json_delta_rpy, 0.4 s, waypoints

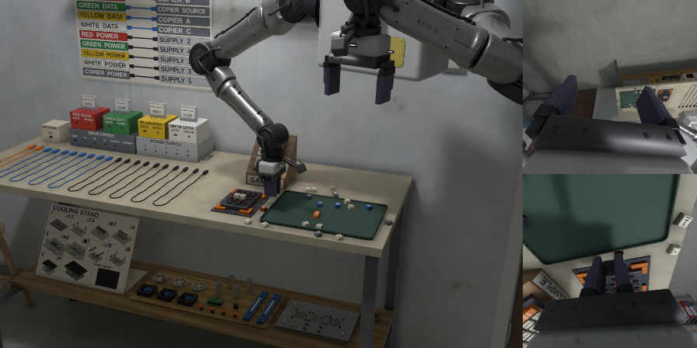R 68 -304 65, 0 0 -100, 97 26 0, 18. L 524 225 538, 0 0 -100, 0 -100 0, 94. Base. Camera 1516 783 800, -74 -58 -35, -62 79 1

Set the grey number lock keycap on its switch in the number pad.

{"right": {"position": {"x": 4.7, "y": -108.8, "z": -3.2}, "rotation": {"roll": 0.1, "pitch": 0.0, "yaw": 2.3}, "grip": 0.15}, "left": {"position": {"x": -0.1, "y": 0.0, "z": -0.4}}}
